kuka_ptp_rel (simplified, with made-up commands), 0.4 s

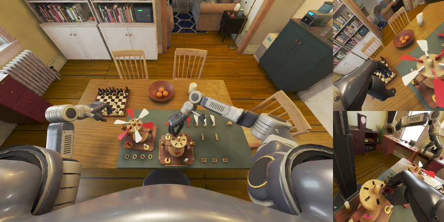R joints 39 57 -99 80 107 -75 -67, 333 -54 253, -35 -1 -94, -30 95 11, 0, tips 15 42 123, 24 55 126, 5 54 125, -10 43 56, -22 42 51. L joints 100 33 -81 112 45 -77 -14, 413 341 318, 0 0 -100, -98 18 0, 36, tips 15 -21 125, 24 -72 126, 6 -72 125, -10 -40 66, -21 -39 60. Torso joints 776. Base. Head 0 58. Camera 101 1 872, 53 0 -85, 0 -100 0

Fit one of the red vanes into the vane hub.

R: PTP_REL {A1 -0.23, A2 0.85, A3 0.45, A4 2.38, A5 -0.96, A6 -0.45, A7 -1.96}
L: PTP_REL {A1 0.11, A2 -0.02, A3 -0.03, A4 0.03, A5 0.04, A6 0.00, A7 -0.07}
L: GRIP(36.1)
